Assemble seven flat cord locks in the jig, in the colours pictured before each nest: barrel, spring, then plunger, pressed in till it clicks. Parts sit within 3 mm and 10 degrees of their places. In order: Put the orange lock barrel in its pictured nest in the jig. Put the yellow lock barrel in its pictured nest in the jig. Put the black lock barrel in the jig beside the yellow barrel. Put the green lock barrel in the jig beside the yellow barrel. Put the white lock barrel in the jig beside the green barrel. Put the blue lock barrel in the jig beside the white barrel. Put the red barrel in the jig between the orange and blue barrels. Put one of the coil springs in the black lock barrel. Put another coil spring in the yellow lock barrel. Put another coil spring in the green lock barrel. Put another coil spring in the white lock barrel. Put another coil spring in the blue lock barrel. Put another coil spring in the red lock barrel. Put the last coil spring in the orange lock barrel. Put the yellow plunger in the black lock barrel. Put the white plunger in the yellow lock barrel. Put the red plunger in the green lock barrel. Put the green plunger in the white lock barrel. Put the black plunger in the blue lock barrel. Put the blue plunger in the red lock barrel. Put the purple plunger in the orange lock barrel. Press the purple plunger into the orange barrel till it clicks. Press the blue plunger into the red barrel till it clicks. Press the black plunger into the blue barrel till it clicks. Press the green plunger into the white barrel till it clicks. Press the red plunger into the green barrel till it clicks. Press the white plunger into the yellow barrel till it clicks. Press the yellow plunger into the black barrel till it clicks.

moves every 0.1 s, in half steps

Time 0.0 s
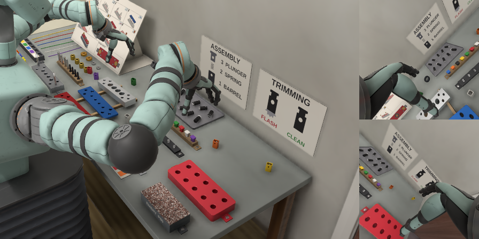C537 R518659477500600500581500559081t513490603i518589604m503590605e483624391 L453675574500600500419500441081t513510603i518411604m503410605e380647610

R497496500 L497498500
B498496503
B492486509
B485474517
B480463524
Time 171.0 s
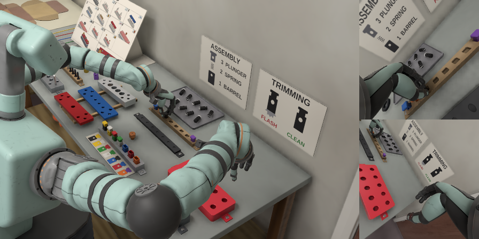C537 R544685443500600500556500583037t513514605i518565605m503564606e493631361 L495723559500600500419500441012t513475605i518450606m503451606e403666560

L494454495t501492497i499503498m500503498
L488442487t501491498
L471452461
L455470436i500504499m501503499e485468506
L449484424
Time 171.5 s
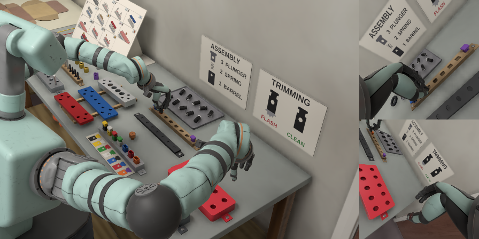C537 R544685443500600500556500583037t513514605i518565605m503564606e493631361 L489712551500600500419500441011t513474604i517450605m503451605e399658561

L446494420t500493498
L446498420
L446498420
L446498420
L447498422
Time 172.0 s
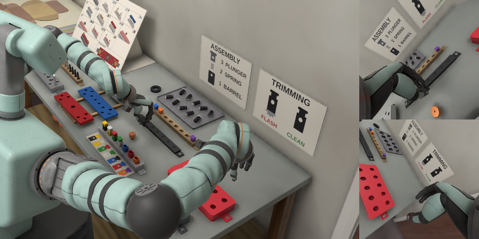C537 R544685443500600500556500583037t513514605i518565605m503564606e493631361 L475712529501600500419501441011t513474604i518450605m504451606e398653561

L449498424
L451500427
L456498438
L464500452
L479508471
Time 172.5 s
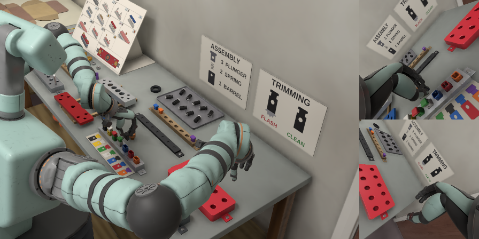C537 R544685443500600500556500583037t513514605i518565605m503564606e493631361 L463712511500600500419501441011t513474604i518450605m504451606e404648557

L492516489
L496514498
L497506500500500500500
L497502500
hold
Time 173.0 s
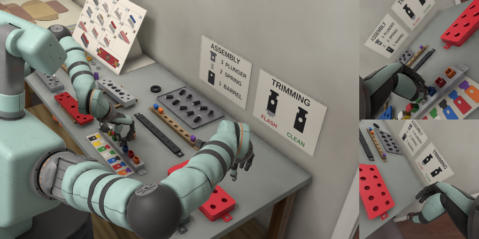C537 R544685443500600500556500583037t513514605i518565605m503564606e493631361 L463715510500600500419500441011t513474604i518450605m504451606e405650557

hold
hold
hold
L500500500500508503500
L500504500499514506500
L498508501498508504500
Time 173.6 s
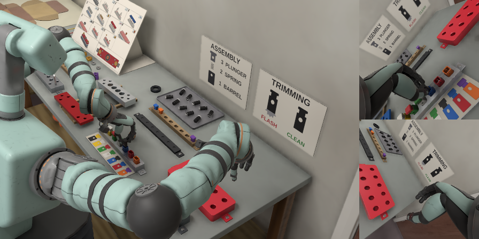C537 R544685443500600500556500583037t513514605i518565605m503564606e493631361 L463716510497600500416498446011t513474604i518450605m504451606e405652558

L498512501
L497512500
L497508500
L497506500
hold
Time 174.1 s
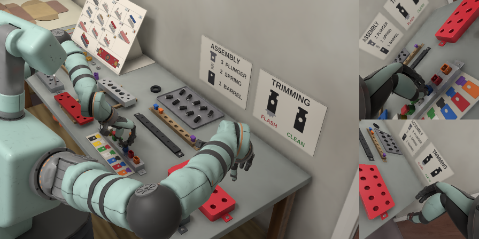C537 R544685443500600500556500583037t513514605i518565605m503564606e493631361 L463720510497600499416497446011t513474604i518450605m504451606e405655558

L497500500
L497498500
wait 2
L497498500t500497499i500502499m500502499
Lt500501500i500501500m500501500
Li500499500m500499500
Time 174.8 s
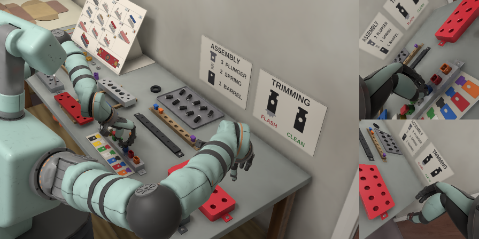C537 R544685443500600500556500583037t513514605i518565605m503564606e493631361 L463720510497600499416497446011t513474604i518450605m504451606e405655558

L497498500t500501500i500498500m500498500
Lt500502500i500497500m500497500
L497496500t500503500i500497500m500497500
L497486500t500508500i500491500m500489500
L498474504t500510500i500489500m500487500
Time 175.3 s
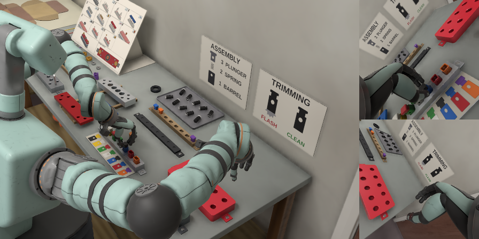C537 R544685443500600500556500583037t513514605i518565605m503564606e493631361 L463720510497600499416497446018t513478604i518447605m504448606e405654558

L506472525t500507500i500490500
L515474551
L524484572
L527494584502498499500
L528498589500496497500
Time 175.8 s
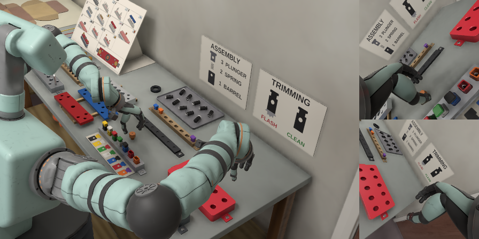C537 R544685443500600500556500583037t513514605i518565605m503564606e493631361 L468715525497600499416497446037t513486604i518436605m504435606e396654563

L528496589500496497500
L528496589
L528498589503496498500
L530498587502496496500
L530498587
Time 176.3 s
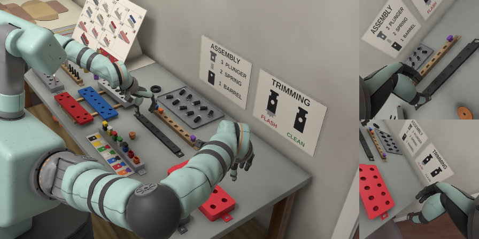C537 R544685443500600500556500583037t513514605i518565605m503564606e493631361 L476715547498600500418498443038t513486604i518436605m504435606e390658565

L527496584500498497500
L525498581500496497500e509508498
L521504569
L516508553
L509514533
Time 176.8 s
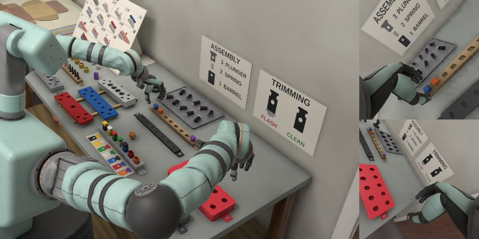C537 R544685443500600500556500583037t513514605i518565605m503564606e493631361 L484716569499600499419499442038t513486604i518436605m504435606e391660565

L504518515502498499500
L499512506
L498506501
hold
hold
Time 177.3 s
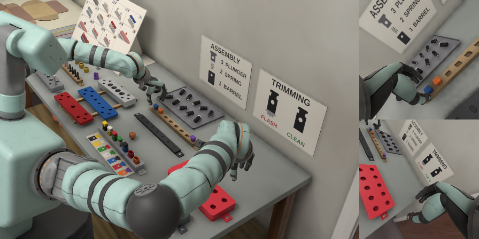C537 R544685443500600500556500583037t513514605i518565605m503564606e493631361 L485719573500600500419500441038t513486604i518436605m504435606e392663565

hold
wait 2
L496506498t500494500i500505500m500506499
L496514498
L497516500m500506500
L498514501t500495500i500505500m500505500
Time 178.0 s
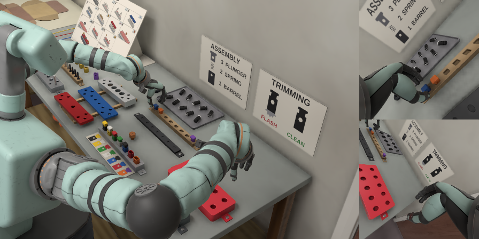C537 R544685443500600500556500583037t513514605i518565605m503564606e493631361 L485722572500600500419500441028t513481605i518440605m504441605e392664565

L497510500t500496500i500504500m500505500
L497504500t500496500i500504500m500505500
L497500500t500496500i500505500m500505500
Lt500496500m500505500
Lt500496500i500505500m500505500
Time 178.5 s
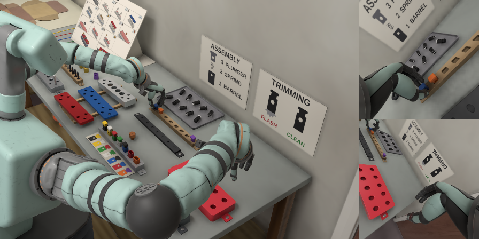C537 R544685443500600500556500583037t513514605i518565605m503564606e493631361 L485724572500600500419500441015t513475605i518446605m504448605e392666565

Lt500495500i500505500m500505500
Lt500499500i500505500m500501500
L497494500t500498499i500501499m500501499
L497486500t500493498i500503499m500502499
L496472498t501491498m500503499
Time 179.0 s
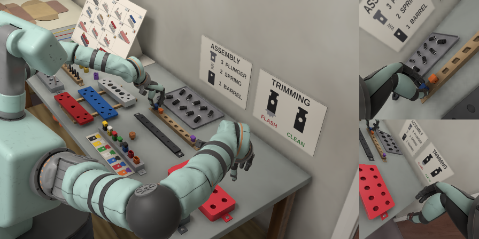C537 R544685443500600500556500583037t513514605i518565605m503564606e493631361 L485723572500600500419500441012t513474605i518449605m504450605e392665565

L494452492
L493440480i499504499m500504499
L488452450t500493498i499505498
L477474422m500504498
L473488410e499478498
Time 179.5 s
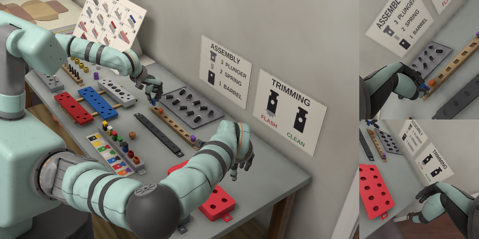C537 R544685443500600500556500583037t513514605i518565605m503564606e493631361 L482712562500600501419500441010t513473605i517449605m503450606e391658565

L474494405
L474498405
L474500405
L474498407
L474496407
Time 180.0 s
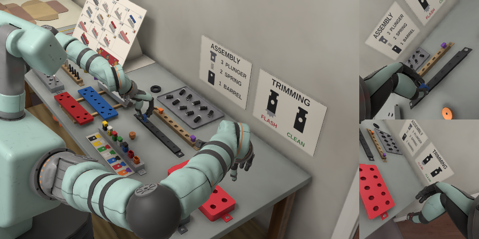C537 R544685443500600500556500583037t513514605i518565605m503564606e493631361 L477712539500600501419500441010t513473605i517450605m503451605e395654563

L475498406
L475498406
L475498409
L474498415
L478496427
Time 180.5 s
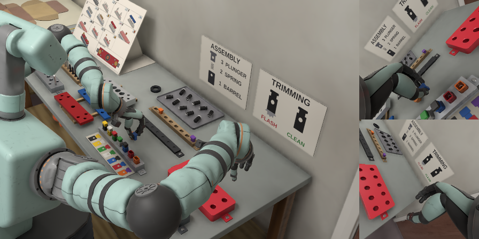C537 R544685443500600500556500583037t513514605i518565605m503564606e493631361 L470712511500600501419500441010t513473605i517450605m503451605e408649555

L483498443
L488508467
L493516488
L498514497
L498506501
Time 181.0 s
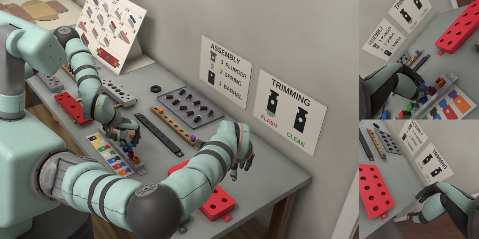C537 R544685443500600500556500583037t513514605i518565605m503564606e493631361 L468715502500600500419500441010t513473605i517450605m503451605e413649551

hold
L497498500
hold
hold
hold
L498500501498510501500
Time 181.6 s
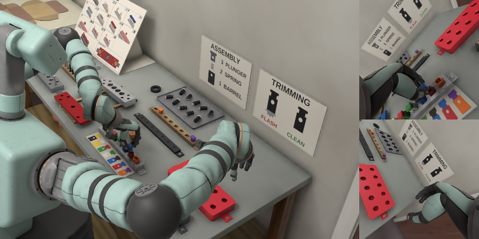C537 R544685443500600500556500583037t513514605i518565605m503564606e493631361 L468716502499600500418500442010t513473605i517450605m503451605e413649551

L501504502498518501500
L498508501498512501500
L497512500
L497512500
L497508500t499492497i500503499m500502499
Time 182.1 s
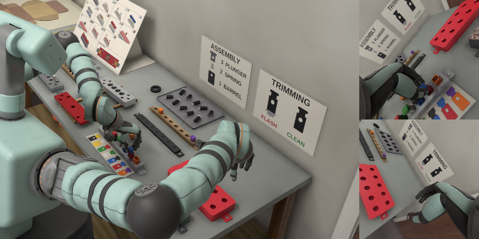C537 R544685443500600500556500583037t513514605i518565605m503564606e493631361 L468719503498600499414498448010t513473605i517450605m503451605e412653553

L497504500
L497502500
hold
hold
hold
L497498500t500497499i500502499m500502499
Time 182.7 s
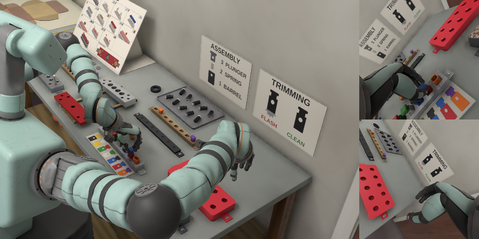C537 R544685443500600500556500583037t513514605i518565605m503564606e493631361 L468720503498600499414498448011t512473604i518449605m503450605e412654553

Lt501500500i500501500m500501500
Lt500501500i500499500m500499500
L497498500t500501500i500498500m500498500
Lt500502500i500497500m500497500
L497496500t500503500i500497500m500497500
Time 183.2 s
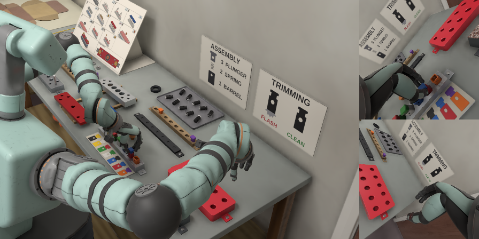C537 R544685443500600500556500583037t513514605i518565605m503564606e493631361 L468720502498600499414498448015t512475604i518447605m503448606e412655553

L497486500t500508500i500492500m500490500
L501474502t500510500i500490500m500488500
L523472511
L547476523i500495500m500495500
L567486533502498499500
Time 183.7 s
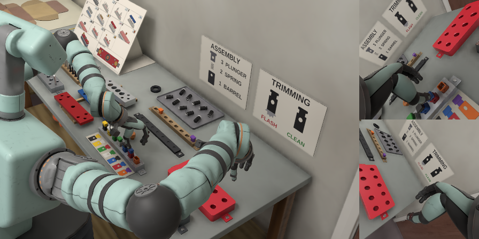C537 R544685443500600500556500583037t513514605i518565605m503564606e493631361 L473715505498600499415498448036t512485604i518437605m503436606e412652553

L579494536500496497500
L583496538500494497500
L584496540500494497500
L583498538500496497500
L583498538500496497500
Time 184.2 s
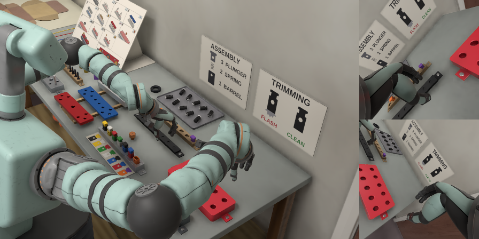C537 R544685443500600500556500583037t513514605i518565605m503564606e493631361 L497715516498600499417498444037t512485604i518436605m503435606e418657548

L582498537502496496500
L576500536502496496500
L564504530
L551508525500498497500
L529514516
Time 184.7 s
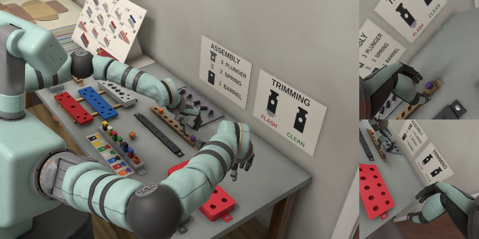C537 R544685443500600500556500583037t513514605i518565605m503564606e493631361 L517716525499600499419499442037t512485604i518436605m503435606e427663537

L513518508
L504512502
L498504501
L497500500
hold
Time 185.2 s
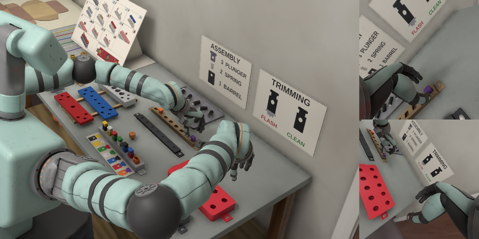C537 R544685443500600500556500583037t513514605i518565605m503564606e493631361 L519719526500600500419500442037t512485604i518436605m503435606e429666535

hold
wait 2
L496506498502498499500t500495500i500505500m500506499
L496514498
L496514501m500506500
L496512501t500496500i500505500m500505500
